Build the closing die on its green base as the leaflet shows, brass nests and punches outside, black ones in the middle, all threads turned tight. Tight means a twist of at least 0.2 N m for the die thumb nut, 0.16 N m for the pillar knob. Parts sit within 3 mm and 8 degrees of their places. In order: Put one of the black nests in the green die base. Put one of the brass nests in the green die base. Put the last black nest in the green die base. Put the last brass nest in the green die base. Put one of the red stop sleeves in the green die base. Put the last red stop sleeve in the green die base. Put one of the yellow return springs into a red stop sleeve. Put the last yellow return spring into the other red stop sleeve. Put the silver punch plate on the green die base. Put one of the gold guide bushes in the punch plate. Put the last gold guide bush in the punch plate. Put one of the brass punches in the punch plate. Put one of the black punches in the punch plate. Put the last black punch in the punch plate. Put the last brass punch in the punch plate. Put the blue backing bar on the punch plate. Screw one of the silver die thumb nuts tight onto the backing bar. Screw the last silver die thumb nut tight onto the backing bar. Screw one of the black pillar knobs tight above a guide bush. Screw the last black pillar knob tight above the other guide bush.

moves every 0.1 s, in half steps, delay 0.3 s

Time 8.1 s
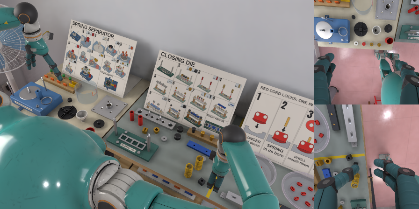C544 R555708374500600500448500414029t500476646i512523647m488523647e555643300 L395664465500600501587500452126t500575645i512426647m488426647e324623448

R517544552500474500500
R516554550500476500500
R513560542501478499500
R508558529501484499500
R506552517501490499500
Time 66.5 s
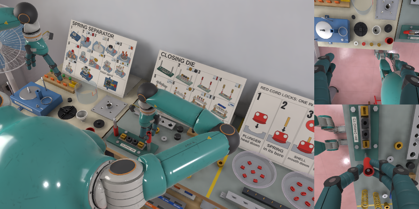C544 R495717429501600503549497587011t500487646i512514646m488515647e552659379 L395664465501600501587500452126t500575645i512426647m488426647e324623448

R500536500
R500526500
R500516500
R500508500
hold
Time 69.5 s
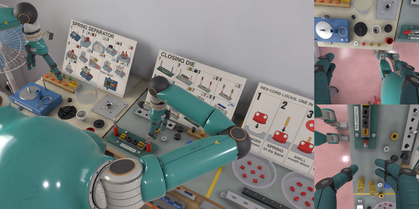C544 R507706424501600502543498590034t500473646i512525646m488525647e556652371 L395664465501600501587500452126t500575645i512426647m488426647e324623448

R608500461499488499500
R594502467497490500500
R571516474499492499500
R548534482500494500500
R527562489500494500500e501514487
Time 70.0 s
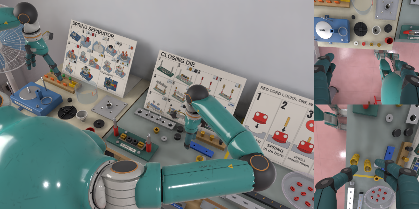C544 R535706414500600501533499594034t500473646i512525646m488525647e564647345 L395664465501600501587500452126t500575645i512426647m488426647e324623448

R515582495499494499500e500526500
R507578498e500530506
R501556501
R500530500
hold
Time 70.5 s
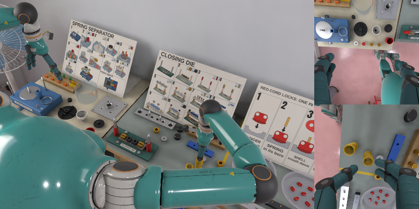C544 R547718409500600500527500596034t500473646i512525646m488525647e564650338 L395664465501600501588500452126t500575645i512426647m488426647e324623448

R500500500
hold
R499502501
R499514501
R501526501501498501500
R503532500
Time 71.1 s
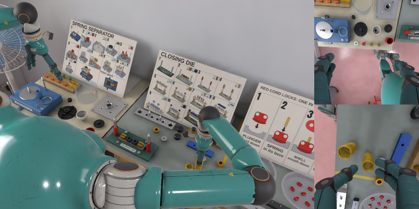C544 R547726409500600500526500596034t500473646i512525646m488525647e564653339 L395664465501600501588500452126t500575645i512426647m488426647e324623448

R503530500500500500500
R500518500
hold
hold
R500500500t500504500i500496500m500495500
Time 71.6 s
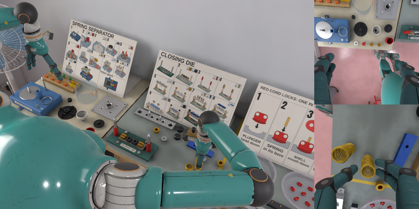C544 R547732410500600500525500597034t500473646i512525646m488525647e564656339 L395664465501600501587500452126t500575645i512426647m488426647e324623448

Rt500505500i500495500
Rt500505500m500495500
Rt500505500i500495500m500495500
Rt500505500i500495500m500495500
Rt500501500i500495500m500499500
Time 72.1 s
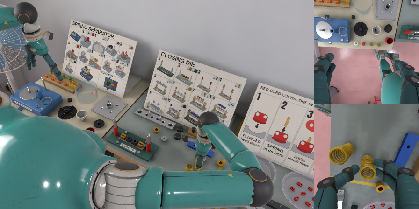C544 R547733410500600500526500597029t500476646i512522646m488522647e564656339 L395664465501600501587500452126t500575645i512426647m488426647e324623448

Rt500504499i500498500m500497499
Rt500509497i500495498m500493497
Rt500513495i500493497m500490496
Rt500510496i500494497m500492497
Rt500510497i500493498m500492498
Rm500491498
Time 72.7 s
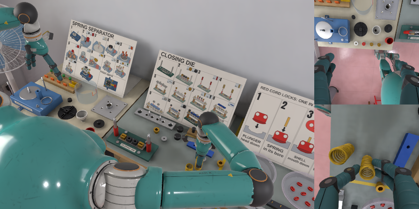C544 R547733410500600500526500597022t500479646i512519647m488519647e564656339 L395664465501600501587500452126t500575645i512426647m488426647e324623448

hold
hold
hold
R500476500
R497452503
R490428505
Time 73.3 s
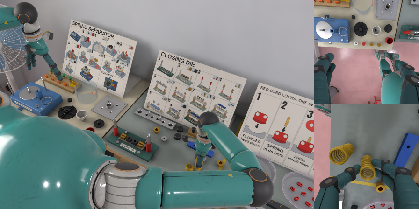C544 R547733410500600500526500597021t500480646i512518647m488519647e564657339 L395664465501600501587500452126t500575645i512426647m488426647e324623448

R480418506
R469418515
R458426521
R446436526
R434444529
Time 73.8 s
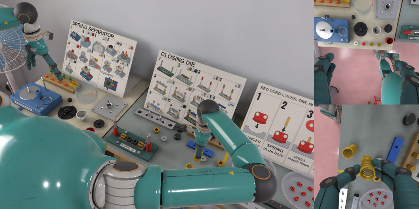C544 R544717411500600501526499597021t500480646i512518647m488519647e564651339 L395664465501600501587500452126t500575645i512426647m488426647e324623448

R422454536
R412464541e484494578
R401474547e476496593
R393480550
R388490552
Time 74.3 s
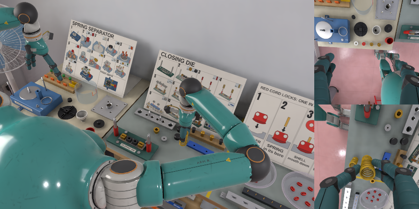C544 R529702418500600500526500597021t500480646i512518647m488519647e563648351 L395664465500600501587500452126t500575645i512426647m488426647e324623448

R384494553
R384498553
R383500555
R381500556
R384500553t500511496m500491497
